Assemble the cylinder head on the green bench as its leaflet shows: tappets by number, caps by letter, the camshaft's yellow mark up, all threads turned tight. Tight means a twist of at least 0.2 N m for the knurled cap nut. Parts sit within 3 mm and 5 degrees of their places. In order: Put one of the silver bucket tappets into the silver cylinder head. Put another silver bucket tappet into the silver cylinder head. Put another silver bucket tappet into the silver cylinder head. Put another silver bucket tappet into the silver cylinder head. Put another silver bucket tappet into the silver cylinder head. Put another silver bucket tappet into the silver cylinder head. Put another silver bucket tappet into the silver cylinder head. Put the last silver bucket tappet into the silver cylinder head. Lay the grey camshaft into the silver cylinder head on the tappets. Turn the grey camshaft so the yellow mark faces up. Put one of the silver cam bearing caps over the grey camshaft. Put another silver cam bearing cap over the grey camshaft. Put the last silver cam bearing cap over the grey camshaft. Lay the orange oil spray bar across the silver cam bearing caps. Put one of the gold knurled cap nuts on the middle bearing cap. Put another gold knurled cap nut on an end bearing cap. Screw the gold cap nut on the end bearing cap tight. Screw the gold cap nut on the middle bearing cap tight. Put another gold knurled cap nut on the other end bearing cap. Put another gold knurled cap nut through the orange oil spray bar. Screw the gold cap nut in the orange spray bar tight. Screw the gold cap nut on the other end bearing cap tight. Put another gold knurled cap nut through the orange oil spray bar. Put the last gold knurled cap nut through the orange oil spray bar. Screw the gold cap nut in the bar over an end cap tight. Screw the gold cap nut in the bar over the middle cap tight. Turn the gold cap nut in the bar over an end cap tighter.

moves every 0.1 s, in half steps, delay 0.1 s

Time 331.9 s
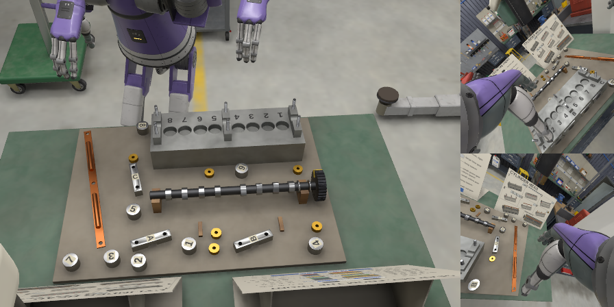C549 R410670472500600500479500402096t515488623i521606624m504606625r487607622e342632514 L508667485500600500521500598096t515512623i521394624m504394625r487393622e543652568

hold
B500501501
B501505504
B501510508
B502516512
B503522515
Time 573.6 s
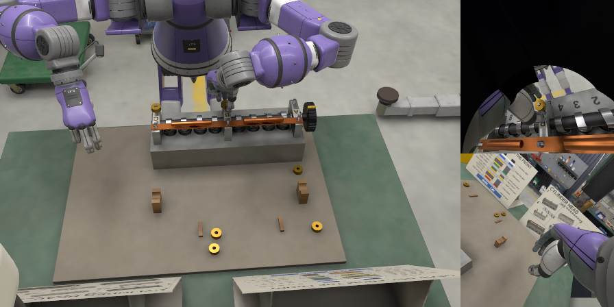C549 R420693429500600500533500406030t515524625i524569625m506570625r490540566e356660501 L496709477500600500539500408032t516476624i523430626m506430625r490459563e564670488

L509462489500482500500r500500501
L516478483500470500500r500500501
L522490481500464500500
L522494481500462500500
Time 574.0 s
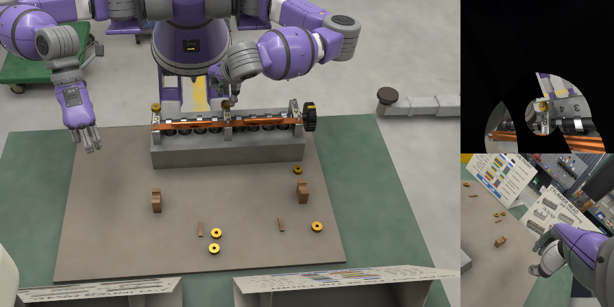C549 R420693429500600500533500406030t515524625i524569625m506570625r490540566e356660501 L497702475500600500550500413032t515476624i523430626m506430625r490460565e566667490

L522494479500460500500
L520494480500462500500e529492528
L520494480500462500500
L522496479500462500500
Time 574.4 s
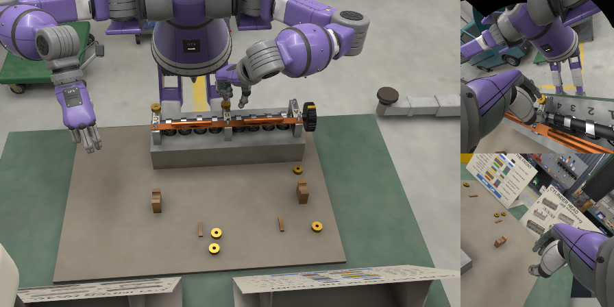C549 R420693429500600500533500406030t515524625i524569625m506570625r490540566e356660501 L502701471500600500571500430032t515476624i523430626m506430625r490460566e572666496

L522496479498462499500
L520496480498462499500
L520494480500460500500
L522496481499462502500
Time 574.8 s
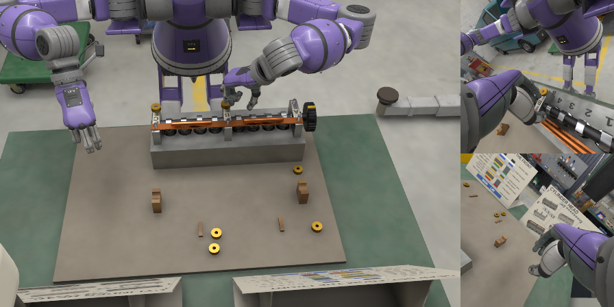C549 R420693429500600500533500406030t515524625i524569625m506570625r490540566e356660501 L506700467501600500588500452032t515476624i523430626m506430625r490460566e577666501

L522496481499462502500
L522496479500462500500e520492529
L521494479500462500500
L520494480500462500500
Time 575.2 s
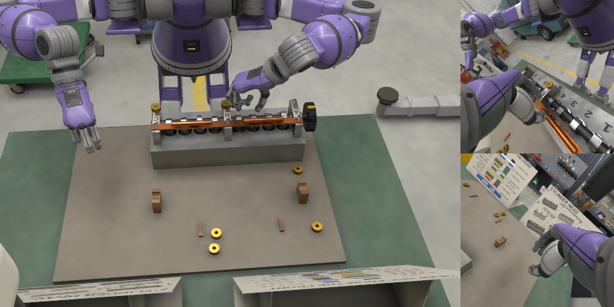C549 R420693429500600500533500406030t515524625i524569625m506570625r490540566e356660501 L511699463500600500598500478032t515476624i523430626m506430625r490460566e581666507

L520496480500462500500
L522496479500462500500
L522496481498462499500
L522494481498462499500
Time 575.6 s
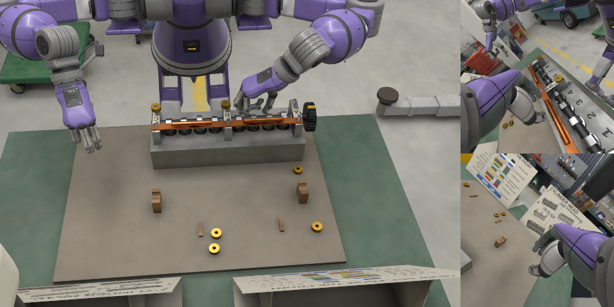C549 R420693429500600500533500406030t515524625i524569625m506570625r490540566e356660501 L515698458500600501600500506032t515476624i523430626m506430625r490460566e584665512

L520494480500462500500
L521496479500462500500
L522496481500462500500e509494519
L522494481500462500500e506490520
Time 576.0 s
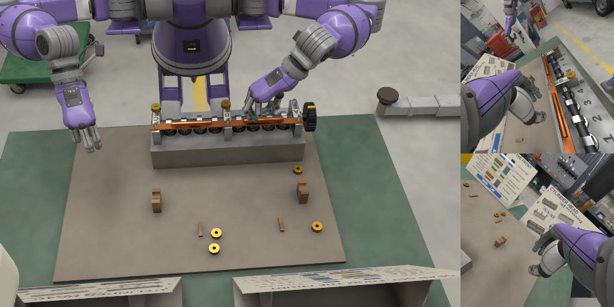C549 R420693429500600500533500406030t515524625i524569625m506570625r490540566e356660501 L520697454500600500595500532032t515476624i523430626m506430625r490460566e587665516

L520494480500462500500
L521496479500462500500
L521494479498460499500
L522496481498462499500
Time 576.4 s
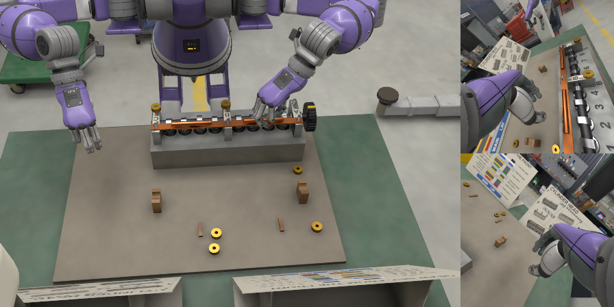C549 R420693429500600500533500406030t515524625i524569625m506570625r490540566e356660501 L524696450500600500582500557032t515476624i523430626m506430625r490460566e588664519

L522496481500462500500
L520496480500462500500
L520496480500462500500
L520496480498462499500
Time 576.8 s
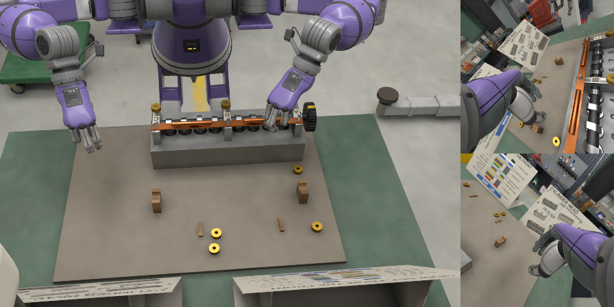C549 R420693429500600500533500406030t515524625i524569625m506570625r490540566e356660501 L528695446500600500563500578032t515476624i523430626m506430625r490460566e589663521

L522494481498462499500e497488501
L520494480500462500500e496484498
L520494480500462500500
L520496480500464500500
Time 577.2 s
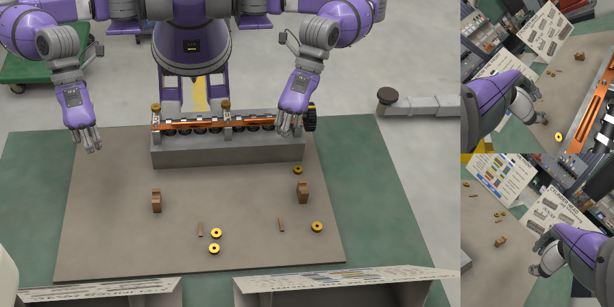C549 R420693429500600500533500406030t515524625i524569625m506570625r490540566e356660501 L533694442500600500539500592032t515476624i523430626m506430625r490460566e588661521

L516498483500470500500
L512496488499478497500
L507498494
L503500499500498500500
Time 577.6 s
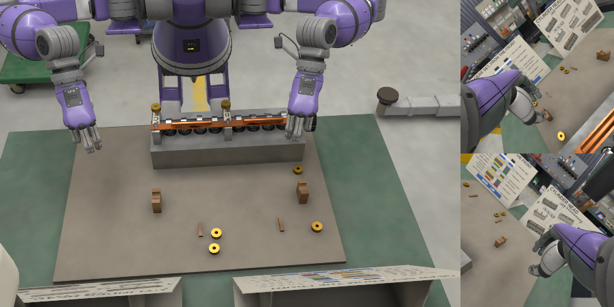C549 R420693429500600500533500406030t515524625i524569625m506570625r490540566e356660501 L536694438500600500518500598032t515476624i523430626m506430625r490460566e588660520

hold
L500500500500500500500
hold
hold
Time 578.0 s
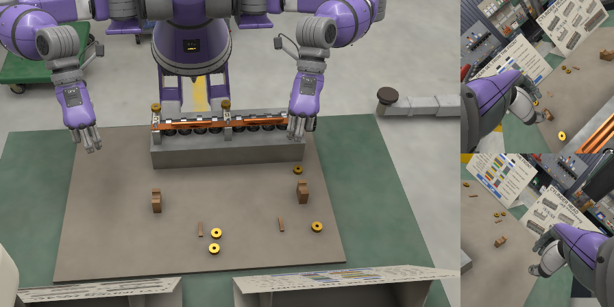C549 R420693429500600500533500406030t515524625i524569625m506570625r490540566e356660501 L537694438500600500517500599032t515476624i523430626m506430625r490460566e588660520

hold
B500504500
B500510500
B500517499
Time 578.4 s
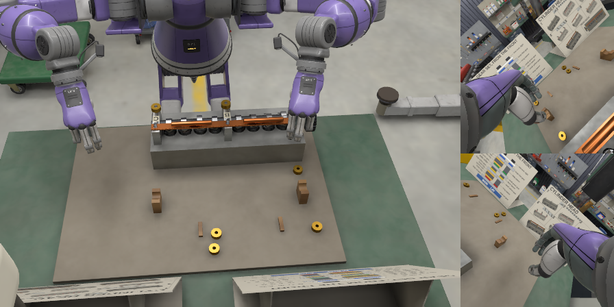C549 R420693429500600500533500406030t515524625i524569625m506570625r490540566e357660501 L537693438500600500517500599032t515476624i523430626m506430625r490460566e588660520

B500523499
B499528499
B499532499
B500535499
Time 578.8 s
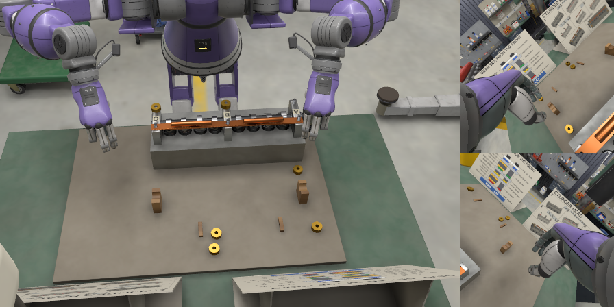C549 R430693430500600500533500405030t515524625i524569625m506570625r490540566e365660502 L547694439500600500517500598032t515476624i523430626m506430625r490460566e596660520

L502500501 B500536499
B500536499
B499534499
B499531499
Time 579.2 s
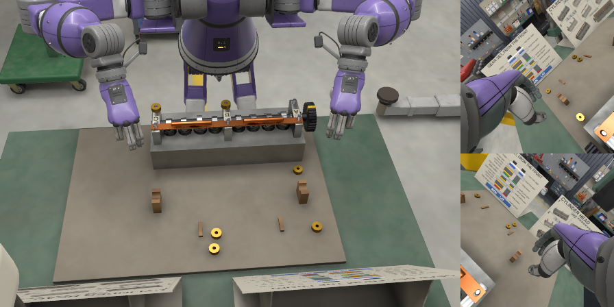C549 R445693431500600500532500405030t515524625i524569625m506570625r490540566e380660504 L561694440500600500518500598032t515476624i523430626m506430625r490460566e611660521

B500526499
B500521499
B500514500
B500508500
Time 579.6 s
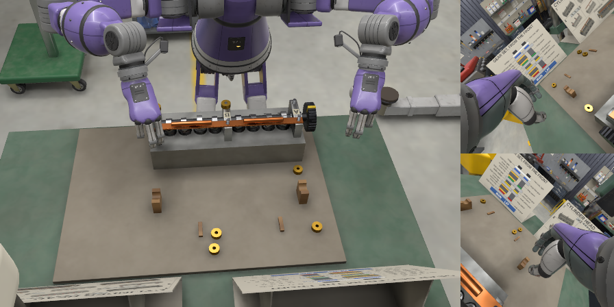C549 R455693433500600500532500405030t515524625i524569625m506570625r490540566e391660505 L572694441500600500518500598032t515476624i523430626m506430625r490460566e622660522

hold
hold
hold
hold
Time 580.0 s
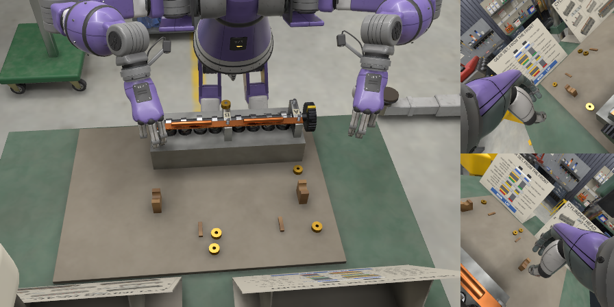C549 R456693433500600500532500405030t515524625i524569625m506570625r490540566e393660505 L572693441500600500518500598032t515476624i523430626m506430625r490460566e624660522

hold
E496500
E478500
E449500
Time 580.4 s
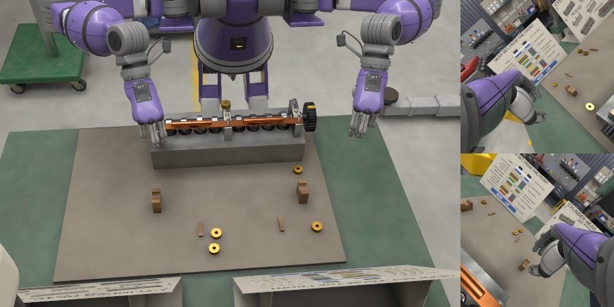C549 R456693433500600500532500405030t515524625i524569625m506570625r490540566e393660505 L572694441500600500518500598032t515476624i523430626m506430625r490460566e624660522

E420500
E408500
E420500
E448500
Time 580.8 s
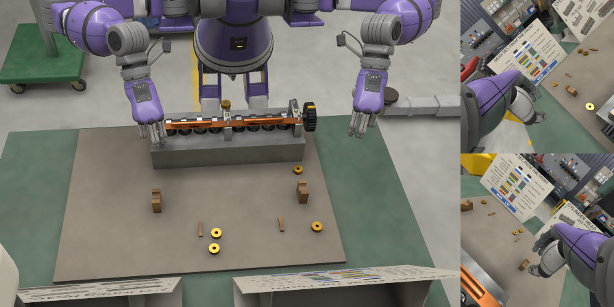C549 R456693433500600500532500405030t515524625i524569625m506570625r490540566e393660505 L572694441500600500518500598032t515476624i523430626m506430625r490460566e624660522

hold
hold
hold
hold
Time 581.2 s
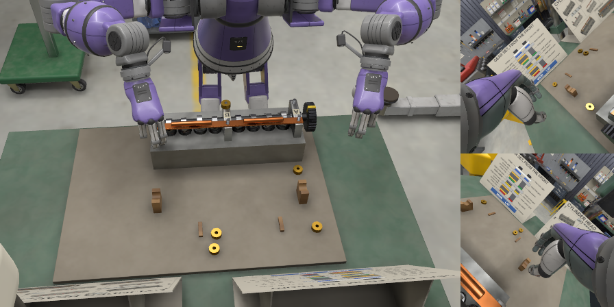C549 R456693433500600500532500405030t515524625i524569625m506570625r490540566e393660505 L573694441500600500518500598032t515476624i523430626m506430625r490460566e624660522

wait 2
R512510488500496500500t500498500i500502500m500502500 L494506500500506500500t500502501i501498500m500498500
R525524473500490500500 L488514502500514500500
R541540457500484500500i500502500 L480526505500524500500t500501500
R552550444500480500500 L474534505500532500500
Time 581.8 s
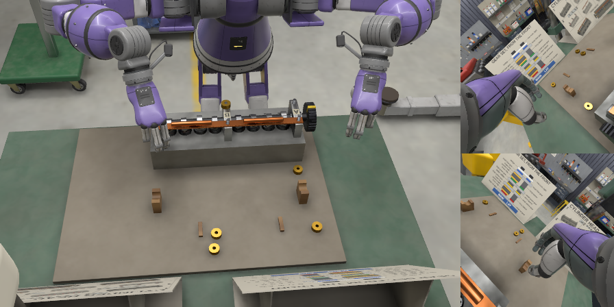C549 R458696430500600500535500406033t514523625i524571625m506571625r490540566e395660503 L571695442500600500522500597035t515478625i524428626m506429625r490460566e624660522

R560558436500478500500 L470538505500536500500
R562560434498478500500 L470536505500538502500
R564560434498476500500e558518440 L470536507500538502500
R562558436498476500500e562518444 L472536507500536500500
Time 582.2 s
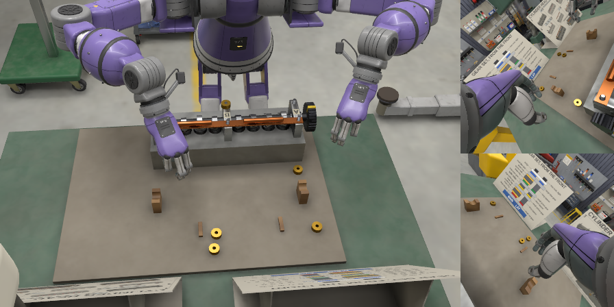C549 R470707418500600501549501413034t514522625i524572625m506572625r490540566e404663491 L565702443500600500546500589035t515478624i524428626m506428625r490460566e624664521

R562558436498478498500 L470538507500536500500
R564560434498478498500 L470538505500536500500
R560564436500478500500 L470540505500536500500
R556562442498480500500 L470536505500538502500
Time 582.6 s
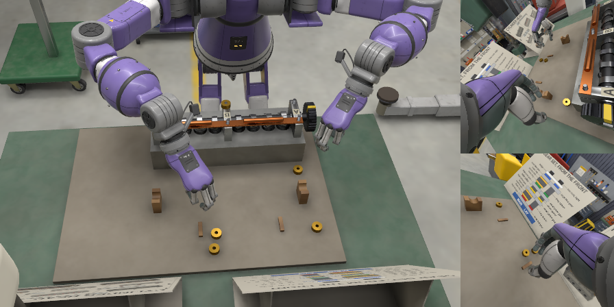C549 R483719405500600500562500422034t514522625i524572625m506572625r490540566e418669479 L559710444500600500567500574035t515478624i524428626m506428625r490460566e623666518

R537558461498486500500 L470536507500538502500
R517548481 L470536507500536500500
R504528494 L468536507500536500500
L468538507500536500500e483512472
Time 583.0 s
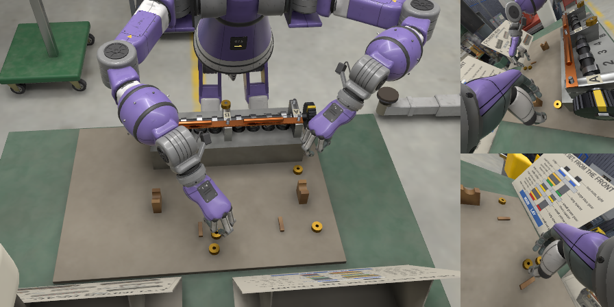C549 R491731397500600501570501429034t514522625i524572625m506572625r490540566e431677473 L553717445500600500584500554035t515478624i524428626m506428625r490460566e621670514

L470540507500536500500
L474542505500534500500
L482548505502524500500
L490546502500512500500
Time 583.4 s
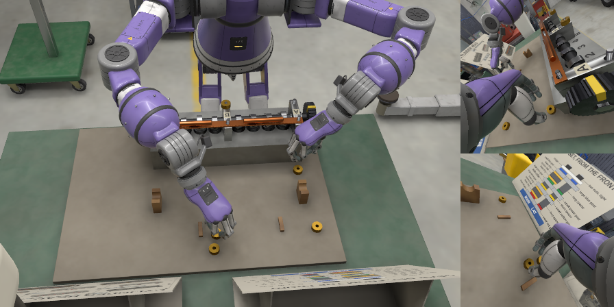C549 R491732396500600500570500429034t514522625i524572625m506572625r490540566e431678473 L547725446500600500595500530035t515478624i524428626m506428625r490460566e617674508

L496530500500504500500
hold
hold
hold
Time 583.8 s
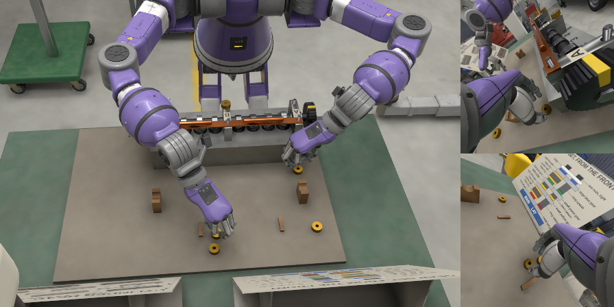C549 R491732396500600500570500429034t514522625i524572625m506572625r490540566e431678473 L546732446500600500597500525035t515478624i524428626m506428625r490460566e616677506

R498512498500498498500 L498512500
R498524496 L496524498
R498534496e506512498 L496534498
R500532498 L498532498
R500530500 L500530500
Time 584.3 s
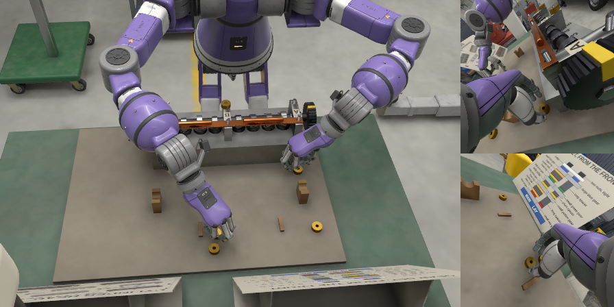C549 R491736396501600500571500429034t514522625i524572625m506572625r490540566e432680473 L545736446500600500597500525035t515478624i524428626m506428625r490460566e615679506

R500524502 L500524500
R500514500
hold
L500500500
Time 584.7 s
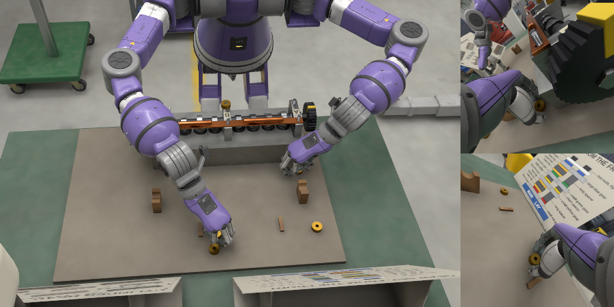C549 R491740396501600500571499429035t515522625i524572625m506572625r490540566e432682473 L545741446500600500597500525035t515478624i524428626m506428625r490460566e615681505

Rt500504500i500497500m500498500 Lt500497500i500504500m500503500
Rt500506500i500492500m500492500 Lt500492500i500506500m500509500
Ri500490500m500490500 Lt500490500i500507500m500507500
Rt500507499i500495500m500496500 Lt500496500i500507500m500505500
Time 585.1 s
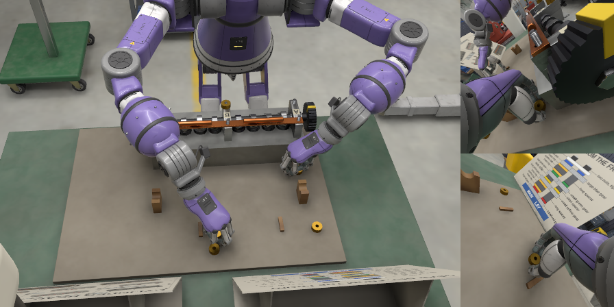C549 R491740396500600500571500429029t515523625i524567625m506567625r490540566e432682473 L545741446500600500597500525025t515473624i524432626m506434626r490460566e615681505

Rt500508499i500497500m500497500 Lt500501500i499502500m500501500
Ri500498500m500498500 Lt500497499i499502499m500503499r500500499
Rt500506500 L500502500t500491497i499503498m500504498r500500497
Rt500504499m501500500 Lt500494498m500503498
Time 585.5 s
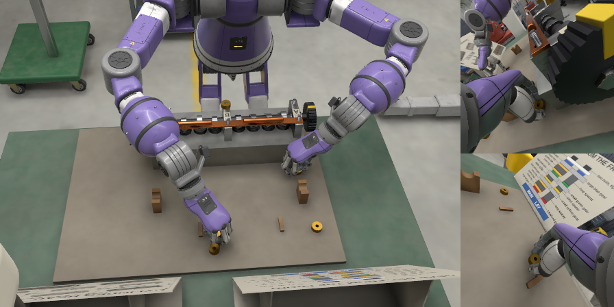C549 R491740396500600500571500429022t515525625i524562626m506562625r490540566e432682473 L545741446500600500597500525020t515471624i523436625m506436625r490460565e615681505

Rt501508498i499497499m500499499r500500499 Lt500494499i500505499m500504499r500500497
Rt501513496i499495498m500496498r500500497 Lr500500497
R502500500t501514496i499494498 L500496498t500494499e500488498
R502484500t501513497m500495499r500500497 L500480498i499503499r500500497e502484500
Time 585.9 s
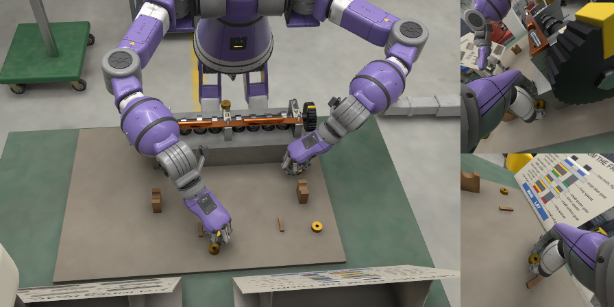C549 R491741396500600500571500429019t515527624i524562625m506561625r490541564e432682473 L545741446500600500597500525019t515471624i524437625m506437625r490460561e615681505

R498464504500498500500i499494498r500500497 L500458500e504480504
R483444525500490500500m500495498 L500430506r500499497e508472510
R465438551500480500500r500500497 L500406512500498500500e508460510
R452442569500472500500 L497396524500496500500e512460516
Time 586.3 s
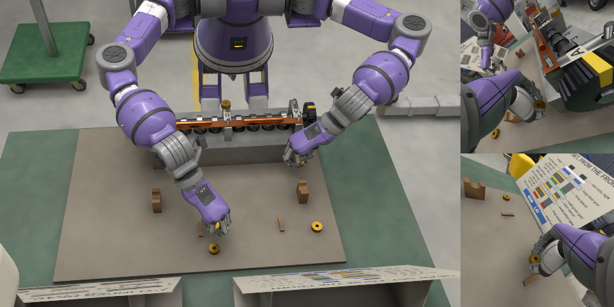C549 R489733399500600500574500433018t514528624i524562625m507562625r490541561e429678474 L545730447500600500597500525019t515471624i524437625m506437625r490459558e616677506

R448444580500466500500t502511497m499495498r500501497 L497396532500496500500t500493498r500499499e515458522
R446446584502464500500 L497400542500494500500t501491498i500504499m500504498r500499499
R446446584502464498500 L499404550500492500500t501490497i499505499m500505498r500499499
R446450584502466500500r500501498 L498428570502490500500r500499499
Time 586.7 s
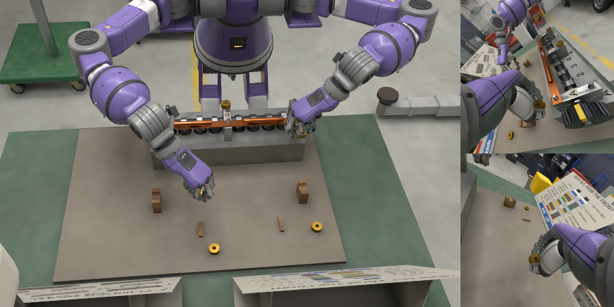C549 R478721415500600499588500452018t514528624i524562625m506561625r490541558e413674483 L544709454500600499596500529019t516470624i524437625m506437625r490458557e619668511

R446448584502466500500e445484550 L495448590502488500500t500489497i499506499m500506498
R445446586502464500500e448482554 L493466604502486500500
R445446586502464500500e455486549 L495480602500486500500
R446448584502464500500e461490547 L496508572500490500500
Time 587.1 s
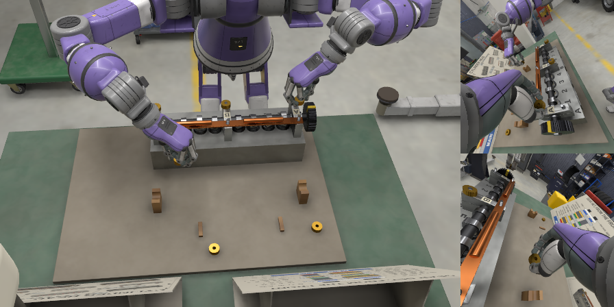C549 R467710432500600499597499474018t515528624i524562625m506561625r490542556e400672494 L543699473500600499593500538018t515470624i524437626m506437625r490457556e624664521

R446450582504466500500e465490547 L497532540502494500500
R446450582504466500500e467490549 L498536516
R448456580502466500500 L500522504
R460484561502474500500 L500510500
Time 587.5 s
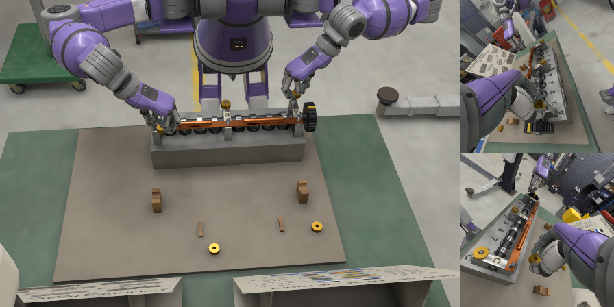C549 R456700449500600500600500498018t515528624i524562625m506561625r490542556e392670504 L543703481500600500591500542018t515470624i524437626m506437625r490457556e627666528

R475518537502484500500
R488530516 L500500498
R496520504
R500508500
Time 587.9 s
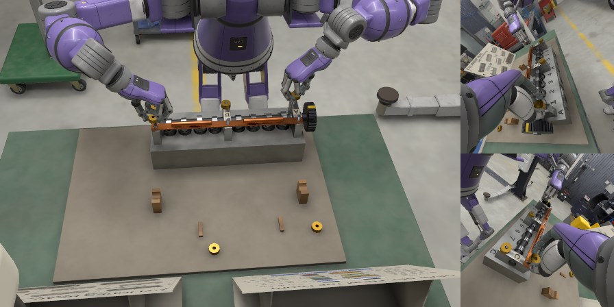C549 R451703456501600500600499508018t515528624i524562625m506561625r490542556e389671511 L543704481500600500591500541018t515470624i524437626m506437625r490457556e628666528

hold
hold
R502504502500498502500 L498502500
R504506502 L498506500500500502500
R504508502 L498508500
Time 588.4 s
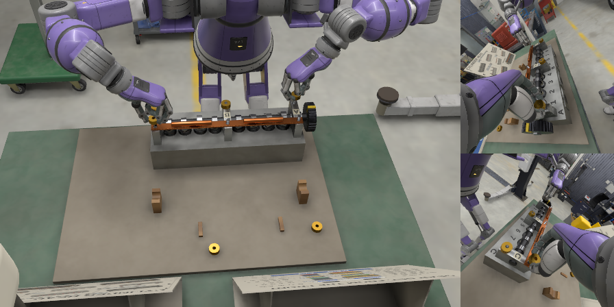C549 R451703456500600500600500509018t515528624i524562625m506561625r490542556e389671510 L543704481500600500591500541018t515470624i524437626m506437625r490457556e627666528

R502508500 L500508500
R500510500 L500508500
R500510500 L500508500
R500506500 L500506500
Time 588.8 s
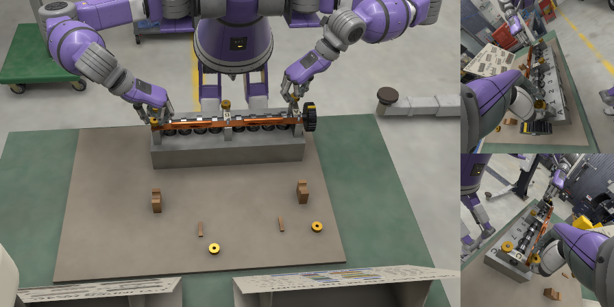C549 R451705456500600500600500509018t515528624i524562625m506561625r490542556e389672510 L542706481499600500591501541018t515470624i524437626m506437625r490457556e628667528

hold
hold
hold
R500506500 L500506500
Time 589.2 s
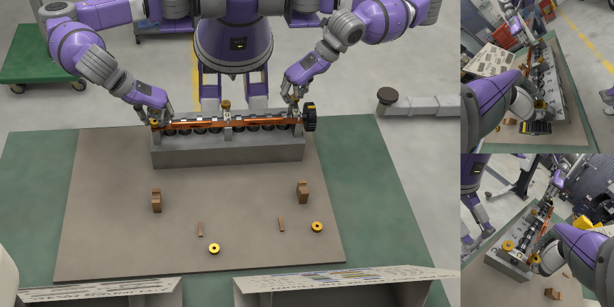C549 R451706456500600500600500509018t515528624i524562625m506561625r490542556e389672510 L542707481499600500591501541018t515470624i524437626m506437625r490457556e628667528

R500512500500508500500 L500510500500506500500
R500510500500540500500 L500510500500542500500
R498504500500576500500 L502504500500582500500e483502456
R498502500500596500500 L502502500500606500500
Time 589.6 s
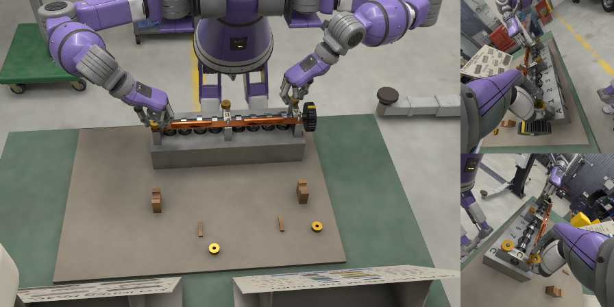C549 R451707456500600500600500499018t514528624i524561625m506561624r490542556e387672513 L543708481500600500595500531018t516470624i524437626m506437625r490457556e627668527

R498502500500594500500t502509498i499495499m500496499r500501500 L500502500500612500500
R498502500500528500500t501503500i500498500m500498500e493492520 L500502500500612500500e449498413
R498502502500448500500t500499500i500500499m500500499r500499500 L502502500500610498500
R498502502500400500500t500498500i500501500m500501500r500499500 L500502498500610498500
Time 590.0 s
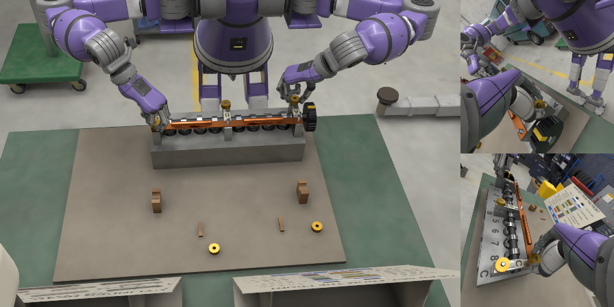C549 R451707456499600500587501450018t514528624i524562625m506562625r490543556e384672522 L543708481499600500590501457018t515470624i524437626m506437625r490457556e620668512

R498502502502388500500t500498500i500501500m500501500 L500502498502610498500t502491498i499506498e432502422
R498500502502382500500t500497500i500501500m500502500 L502502498500614498500
R500500500500384500500t500497500i500502499m500502499 L502502498500604498500t501492498i499505498m500505498e432490442
R500500500500384500500t500498500m500502499 L500500498500538498500t500497499i500502499m500502499
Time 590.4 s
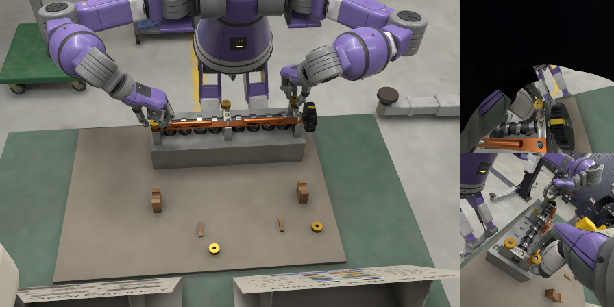C549 R451707457499600500597501524023t514526624i524565626m506564625r490542556e390672508 L543708481499600500532501405018t516470624i524437626m506437625r490457556e606668496

R502498498500384500500e564494418 L502500498500452498500t499500500i500500501m500499500e529488525
R506500498500390502500e560484432 L504500500500404500500t499501500i500499500m500499500
R506498498498396502500i500501500m500501500r500500502e556460444 L502498500500396500500t500502500i500499500m500499500
R502500498498398502500t501505500i499497501m501497501r500498510e551424462 L500498500498396500500t501503500i500498500m500499500
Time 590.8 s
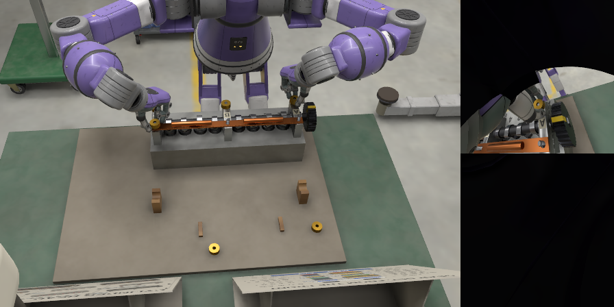C549 R451707456501600500549500587027t514524624i524566625m506566624r490542556e402671492 L543708480500600501543501410021t515471624i524435626m506434626r490457556e608667498

R500500500500390502500i499497501 L500498498498388500500t500504500i500496500m500498500
R500498500500428502500t501505500i500497500 L502498500498384502500t500502500
R500500500500514502500t501504500i500496500m500497500 L502502502500382502500
R496500500498582500500t500503499i500498499m500498499e473476529 L498498504500382502500t501497501i500506500m500506500r500503510e532502557
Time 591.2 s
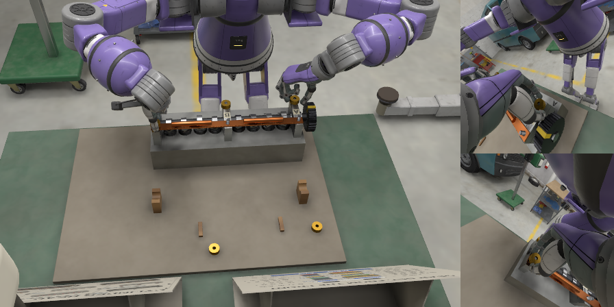C549 R451707456500600500485500599021t515528624i524564626m506564625r490540566e411658486 L543708480501600500593499464026t514472624i524432626m506432626r490457556e621666514

R496502500500606500500t500507498i499496499m500497498r500500498 L496498502500388502500e532496573
R498500500500604500500t501511497i499495498m500495498r500500497 L498498504498414504500t500496500i499507499m500506499
R500498500500602500500 L500496500498486504500t500498499i499502499m500502499
R498502500498604498500i499495499m499494498r500500497 L500502498500558502500t501494498i499504498m500504497r500500499
